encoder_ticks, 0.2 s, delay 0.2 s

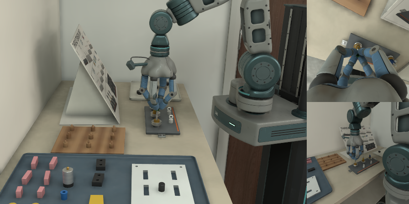R joints -62 84 3 120 0 56 108, 424 33 90, 0 0 -100, -64 -77 0, 8, tips 0 -13 157, 14 0 157, 0 14 157, -14 0 157. Torso joints 549. Base. Camera 873 1170 504, -34 -89 -32, -94 34 4
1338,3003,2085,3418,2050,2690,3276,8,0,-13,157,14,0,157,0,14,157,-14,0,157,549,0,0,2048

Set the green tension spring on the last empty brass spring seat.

1337,3004,2094,3431,2050,2667,3276,0,0,-8,154,5,0,153,0,5,152,-4,0,152,549,0,0,2048
